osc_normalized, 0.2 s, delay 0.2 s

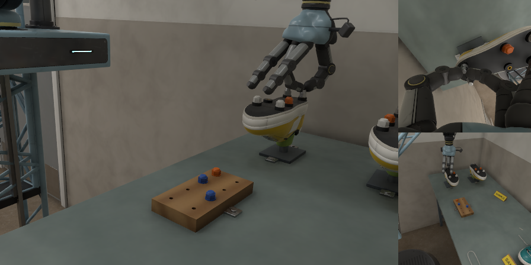R 595 436 961, 0 1 -100, -50 -86 -1, 5, tips 0 -16 158, 30 124 157, 0 13 161, -30 124 157. Camera 819 -349 1083, -52 80 -30, 83 55 6

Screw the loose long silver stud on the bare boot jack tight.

[0.000, 0.000, 0.000, -0.012, 0.000, -0.385, 0.99, 0.000, 0.044, -0.038, 0.000, -0.039, 0.033, 0.000, -0.075, -0.054, 0.000, -0.036, 0.029]
